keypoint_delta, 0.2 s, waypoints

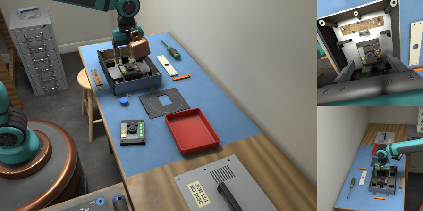R -106 561 914, 0 100 1, 92 0 38, 92. Camera 633, 2 67 74, 100 -3 0

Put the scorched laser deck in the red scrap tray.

R501536498501501498501500498
